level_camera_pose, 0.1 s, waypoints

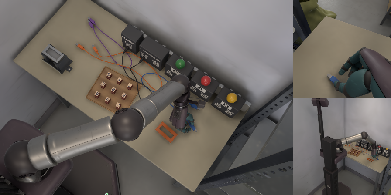R 191 1426 302, 51 86 -8, -50 22 -84, 5, tips 15 33 124, 16 62 125, 6 43 74, -10 40 66, -22 39 59. Camera 1461, 0 96 29, 100 0 0
R548856325551586492450522416005t500500500i500500500m500500500r500500500l500500500

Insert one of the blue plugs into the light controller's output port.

R547859324554584499451530418001t500504499i500498500m500500499r500500499
